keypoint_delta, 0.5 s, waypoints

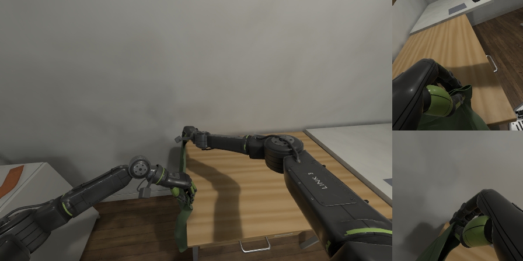R -67 520 589, -32 89 31, -20 -39 90, 0, tips 14 45 122, 21 55 126, 3 54 125, -12 48 122, -28 50 109. L -33 525 246, 24 94 -25, -95 17 -28, 0, tips 16 -47 121, 20 -60 126, 4 -57 124, -12 -54 122, -27 -55 110. Base. Head -6 38. Camera 1449, 0 61 79, 100 0 0

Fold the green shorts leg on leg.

R557519509494499495494500495t504524488i498482493m501494497r500500500l500500500 L558519508492500498492501497t503480489i500519492m500505498r500501500l499500500 B500500500
